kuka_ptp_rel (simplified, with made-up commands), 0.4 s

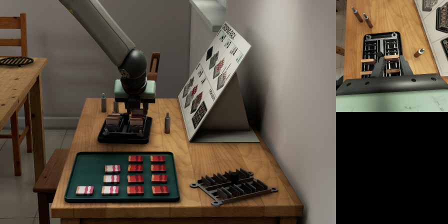R joints 14 48 18 97 42 42 60, 599 136 81, 6 64 -76, 100 -9 0, 37. Torso joints 581. Base. Camera 600 -1338 564, 6 95 -31, 100 -5 2

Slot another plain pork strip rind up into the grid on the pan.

PTP_REL {A1 0.03, A2 0.61, A3 0.03, A4 -0.13, A5 0.08, A6 -0.36, A7 -0.39}
GRIP(35.5)
